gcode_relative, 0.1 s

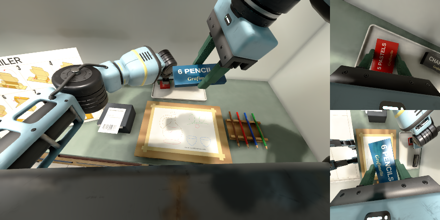R 398 -92 305, 20 26 -95, 97 6 22, 55. L 694 -10 19, 44 3 -90, 6 -100 0, 58. Base. Head -1 55. Camera 182 -2 468, 57 -1 -82, -2 -100 0

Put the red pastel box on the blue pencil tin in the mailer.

T1 G91 G1 X0.0 Y0.0 Z0.0 A0.0 B0.0 C0.0 S51.7
T2 G91 G1 X0.0 Y-0.4 Z8.5 A0.0 B0.0 C0.0 S54.8
